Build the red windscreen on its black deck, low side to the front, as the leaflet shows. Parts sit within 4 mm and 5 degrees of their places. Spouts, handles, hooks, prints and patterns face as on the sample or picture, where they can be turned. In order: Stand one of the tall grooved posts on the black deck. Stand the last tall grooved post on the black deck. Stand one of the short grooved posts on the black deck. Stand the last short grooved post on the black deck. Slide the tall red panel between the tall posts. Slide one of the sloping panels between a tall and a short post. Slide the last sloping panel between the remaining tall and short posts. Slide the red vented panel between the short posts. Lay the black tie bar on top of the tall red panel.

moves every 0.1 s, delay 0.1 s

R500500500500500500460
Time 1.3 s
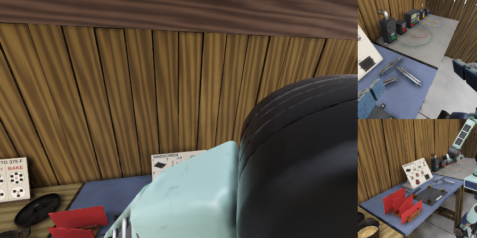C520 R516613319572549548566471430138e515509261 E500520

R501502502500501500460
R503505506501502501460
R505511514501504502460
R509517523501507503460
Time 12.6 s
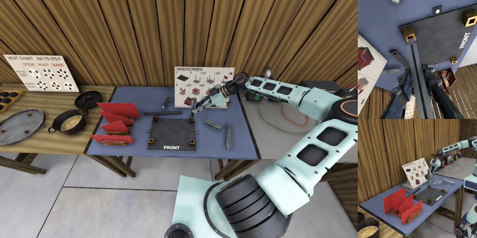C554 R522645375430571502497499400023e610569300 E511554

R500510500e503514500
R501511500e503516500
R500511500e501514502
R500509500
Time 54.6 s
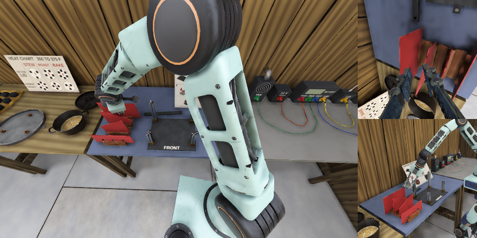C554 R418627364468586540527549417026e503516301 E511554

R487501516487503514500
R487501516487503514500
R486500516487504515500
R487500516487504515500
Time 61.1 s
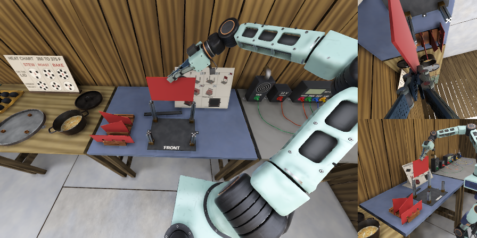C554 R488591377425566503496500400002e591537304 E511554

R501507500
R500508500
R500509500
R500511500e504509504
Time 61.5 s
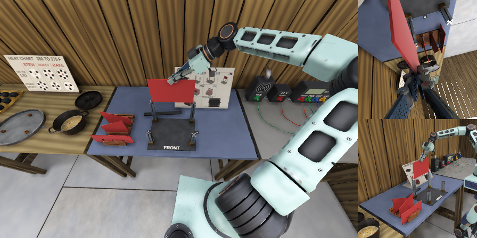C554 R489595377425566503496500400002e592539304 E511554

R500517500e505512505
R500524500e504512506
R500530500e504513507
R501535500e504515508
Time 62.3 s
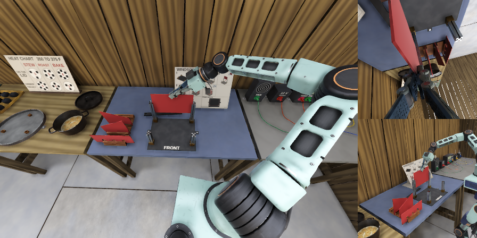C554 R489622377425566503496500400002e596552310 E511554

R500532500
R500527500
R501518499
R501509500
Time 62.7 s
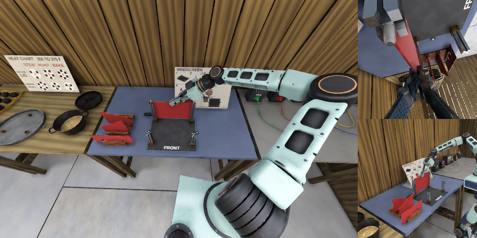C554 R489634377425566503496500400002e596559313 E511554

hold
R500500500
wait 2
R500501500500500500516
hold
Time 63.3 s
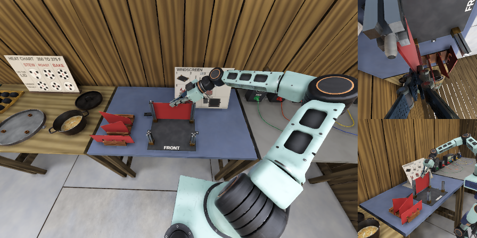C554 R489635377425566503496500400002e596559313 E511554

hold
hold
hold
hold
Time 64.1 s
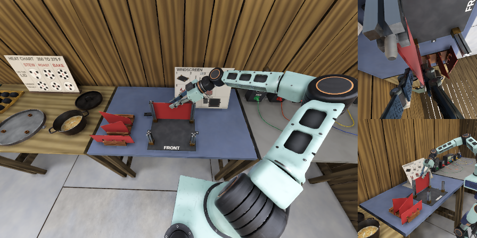C554 R489634377425566503496500400022e596559313 E511554

R496480498
R491474497500500499504
R480473494500500498500
R469477491500500497500
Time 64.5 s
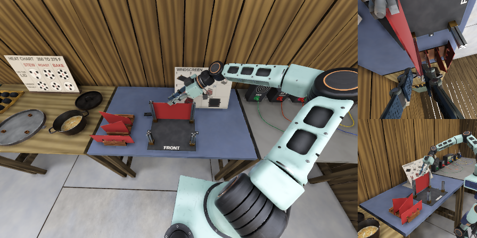C554 R486626377425566503496500400026e595554312 E511554

R460484488500500496500
R454489486501500495500
R452494486501500495500
R452498485501500495500
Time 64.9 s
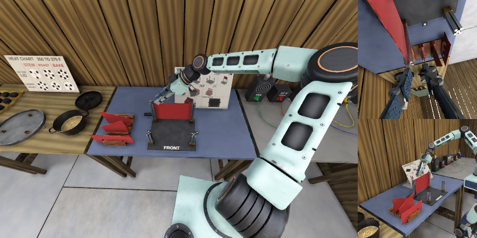C554 R465619371431572504496501400026e578538316 E511554

R453503485501500496500
R453506486501500496500
R452507486500500495500
R453508486501501495500
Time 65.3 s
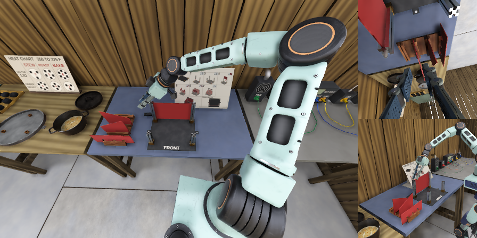C554 R447621365435576504496502400026e563532320 E511554

R452509485501501495500
R453509485501500495500
R453509486501500496500
R453511486501500496500
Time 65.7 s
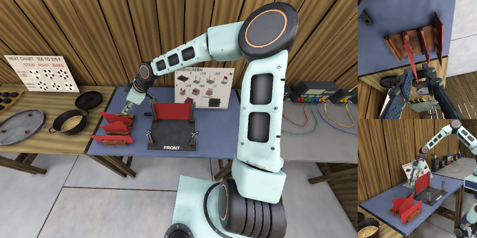C554 R426625359441581505496503400026e540527322 E511554

R456514486501500495500
R460518487501501496500
R468520490501501497500
R479520493501500498500
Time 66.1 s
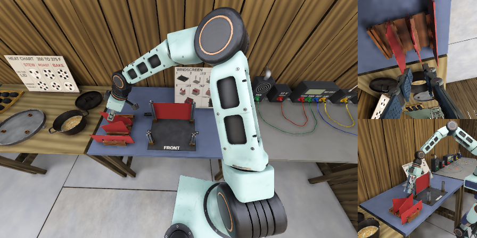C554 R407633353447584506496504400026e515529321 E511554

R489516496
R496511499
R499505500
hold
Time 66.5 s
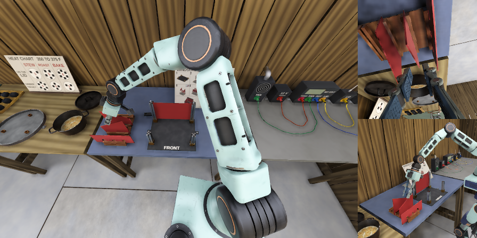C554 R403638352447585506496505400026e510532322 E511554

hold
hold
R500503500
R500508501
R500515501
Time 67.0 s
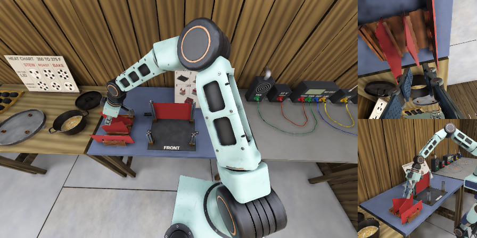C554 R403639352447585506496505400026e509533322 E511554

R500519501
R500520501
R500518501
R500513501
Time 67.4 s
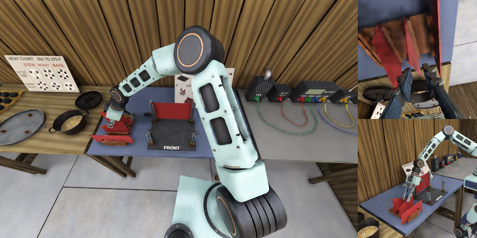C554 R403647353447585506496505400026e507537324 E511554

R501509500
hold
R500501500
hold
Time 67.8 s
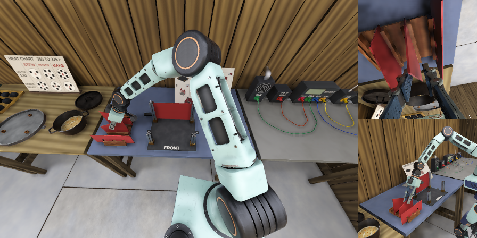C554 R403650353447585506496505400026e507538325 E511554

R500500500500500499474
hold
hold
hold
hold
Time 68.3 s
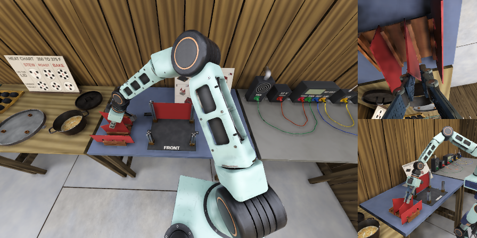C554 R403650353448585506496505400007e506538325 E511554

hold
hold
hold
hold
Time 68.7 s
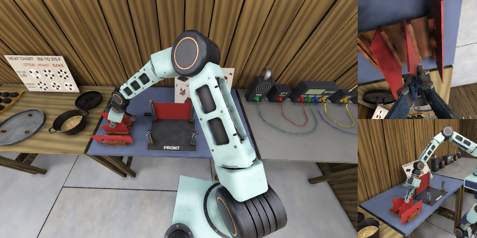C554 R403650353448585506496505400002e506538324 E511554

hold
R500496500
R500491500
R500482499
R501475499
R506470500500498500500
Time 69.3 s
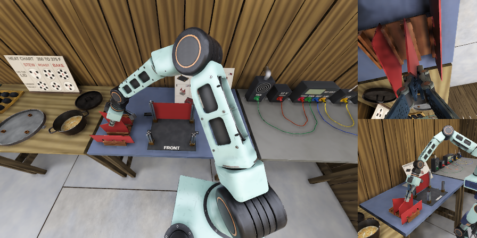C554 R403646353448585506496505400002e507536323 E511554

R512469500499495500500
R522471501499491500500
R532477502500487500500e543502511
R540481503499484500500
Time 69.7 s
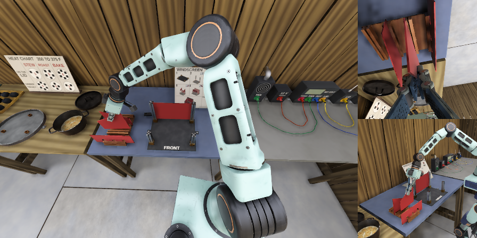C554 R410632353448585501506505400002e521531324 E511554

R546482504499482500500
R546483503499481500500
R547483503499481500500
R548483503499481500500
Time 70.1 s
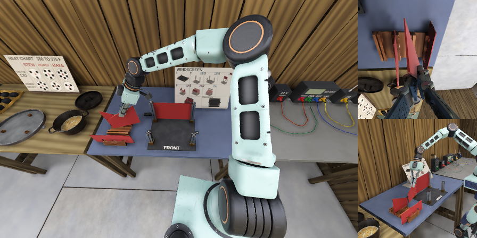C554 R427625354450586489528504404002e537534327 E511554

R547484502499481499500
R547484502499481499500
R547484503499481499500
R547484503499481500500
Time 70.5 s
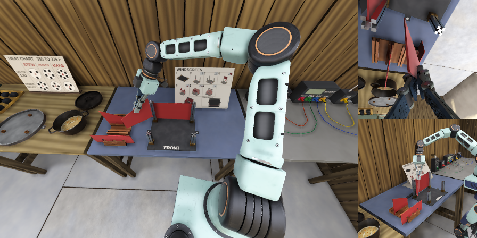C554 R448617355455586474554503416002e551537327 E511554

R548483503499481499500
R547483503499481499500
R547484503499481499500
R548484503499480499500e512507500
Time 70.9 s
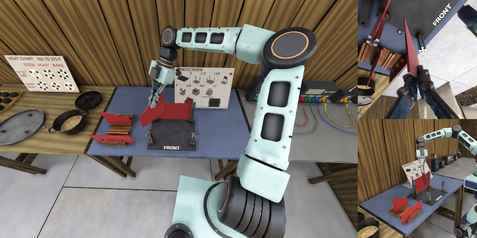C554 R470609356466586461577502437002e561539326 E511554

R548484502499481499500
R548483503499481499500
R548483503499481499500
R548483503499480499500
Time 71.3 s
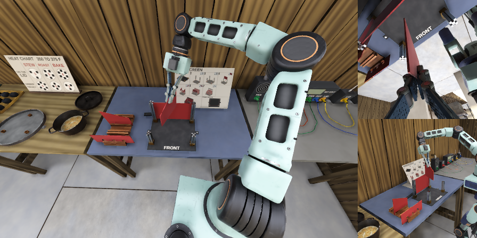C554 R488603357477586454590501457002e565540325 E511554

R547485503499481499500
R544488503499482499500e501495496
R539493503499484499500e497488493
R528501502499489499500e496488494
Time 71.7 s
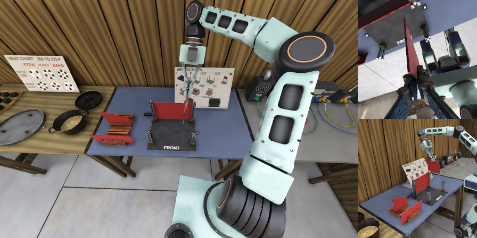C554 R511596358493585448599500486002e566538322 E511554

R518508501500493499500e499495497
R508511501500496499500
R503509500
R500505500
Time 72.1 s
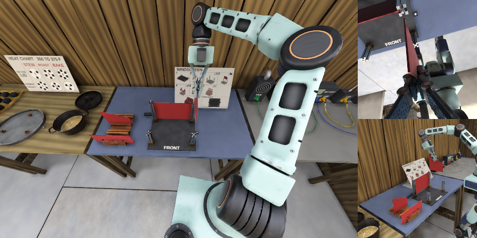C554 R517599358499585447600499496002e567537322 E511554

hold
hold
hold
R500502500
R500504500
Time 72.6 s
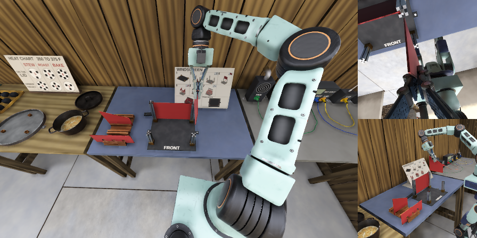C554 R517599358499585447600499496002e567537322 E511554

R500507501
R500509501501500500500
R500510501
R500511500
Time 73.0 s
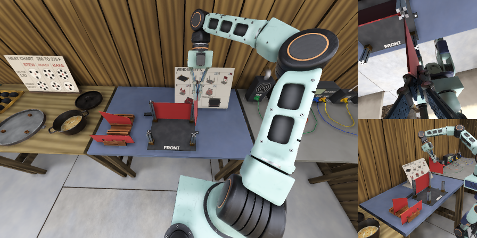C554 R517602359499585447600499496002e567538322 E511554

R500517500
R500524500
R500531500
R500536500
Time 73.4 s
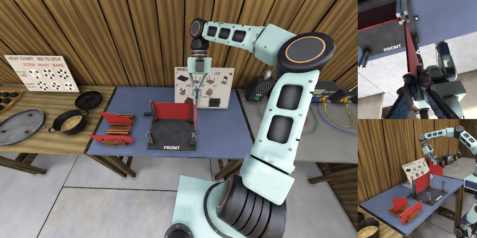C554 R517612359499585448600499496002e569542324 E511554

R500538500
R500537501
R500537500
R500536500e504520508
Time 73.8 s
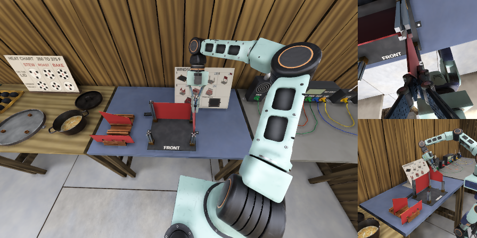C554 R518626359499585448600499496002e570547327 E511554

R500532500
R500527501
R500518500
R500509500
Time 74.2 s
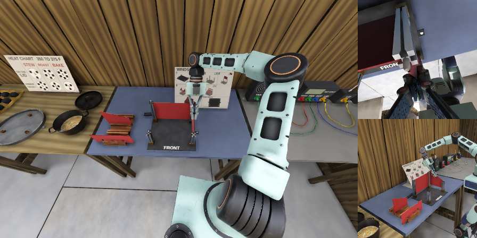C554 R518642359499585448600499496002e571555330 E511554

R501503500
hold
R500500500
hold
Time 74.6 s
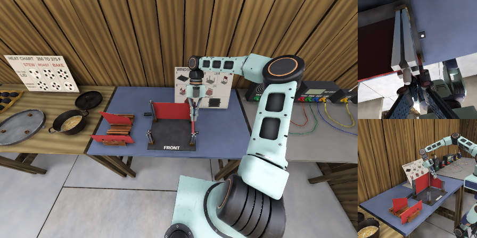C554 R518643359499585448600499496002e571556330 E511554

R500500500500500500516
hold
hold
hold
hold
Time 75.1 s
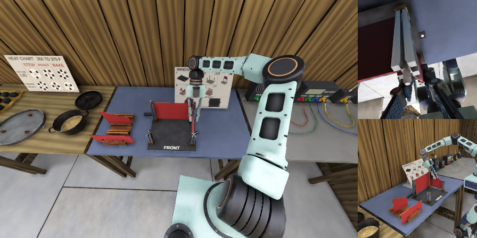C554 R518643359499585448600499496022e571556330 E511554

hold
hold
R500494500
R499487500
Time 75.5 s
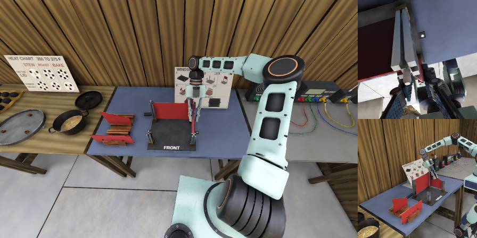C554 R518643358499585448600499496022e571555330 E511554

R497476500500501500500
R494469500499502500504
R485469501499505501500
R474473501498509503500
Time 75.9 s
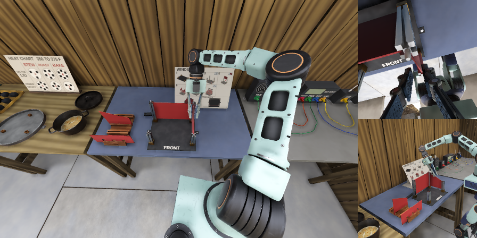C554 R516634359498585448600499494024e570551329 E511554

R464484502497514504500
R457494503497517504500
R452500503496518504500e492510508
R451502503496518505500
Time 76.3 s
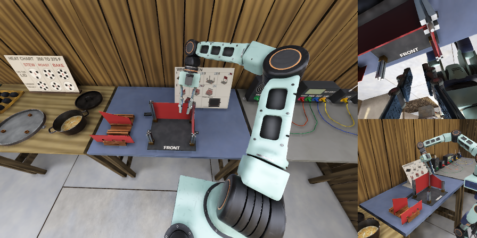C554 R499626360482583447596504472026e565551331 E511554

R451503504497518505500
R451504503497519505500
R451504503497519505500
R452503504497519505500
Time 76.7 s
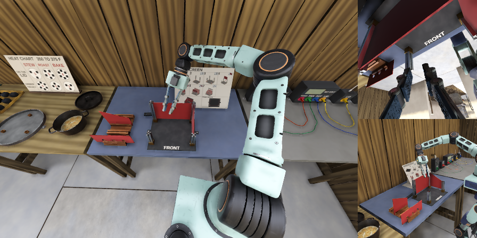C554 R480627361464579449586507450026e562553333 E511554

R452503504497519505500
R451503503497519505500
R451503504498519506500
R451504504498519506500
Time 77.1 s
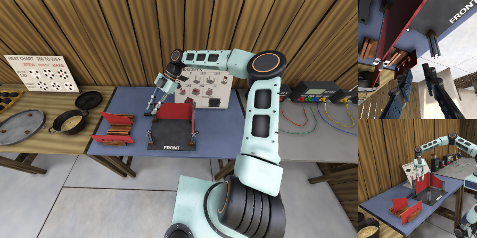C554 R459629363446573458569509428026e559555334 E511554

R452504504497519505500e493506504
R452503504497519505500e490504504
R452503504497519505500
R452503504497519505500
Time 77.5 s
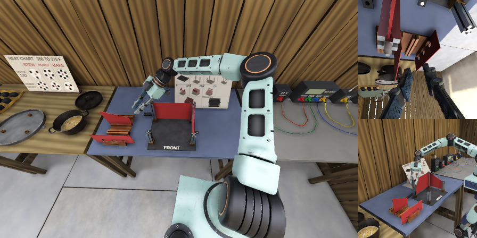C554 R438630365431567472545510411026e555557336 E511554

R452504504498519505500
R452504504498519505500
R454505504498518504500
R458507504498517504500
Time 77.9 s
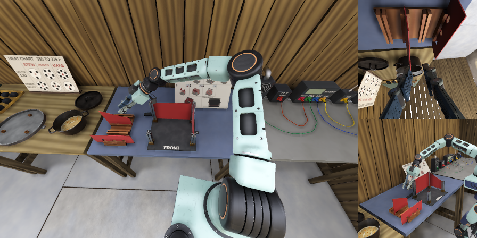C554 R416632367421561490518508402026e545556338 E511554

R466511502498514504500
R477513502499510503500
R488512502500505501500
R495509501500502500500
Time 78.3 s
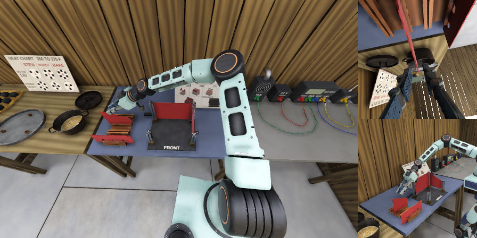C554 R401636368418556505497505400026e532557339 E511554

R499505500
hold
hold
hold
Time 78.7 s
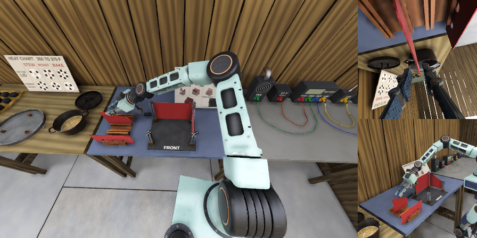C554 R400638368418557506496504400026e532558339 E511554

R500504500
R500508500
R500514501
R500519501
R500520501
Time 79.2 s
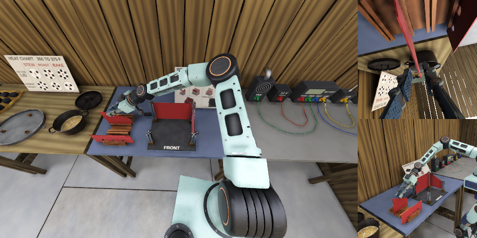C554 R400643368418557506496505400026e531562341 E511554

R500518501
R500513501
R500509500
R500504500
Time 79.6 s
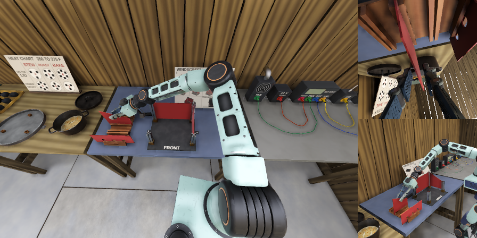C554 R401649368418557505496504400026e531566342 E511554

R500501500
hold
R500500500500500500474
hold
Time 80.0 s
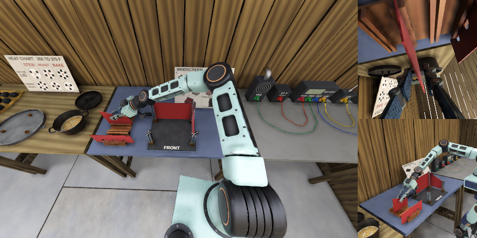C554 R401650369418557506496505400026e531567342 E511554

hold
hold
hold
hold
